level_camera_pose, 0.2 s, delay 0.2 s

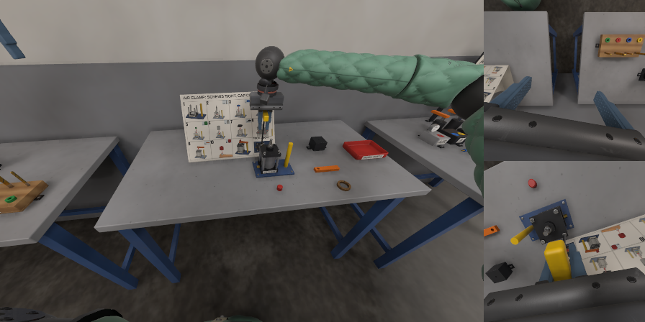R 84 301 559, 0 100 0, -100 0 -2, 17. L -598 54 465, 0 100 0, -99 0 10, 110. Base. Camera 502, 0 65 76, 100 0 0
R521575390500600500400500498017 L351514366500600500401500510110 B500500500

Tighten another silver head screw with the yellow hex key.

R521576390500600500415500447001
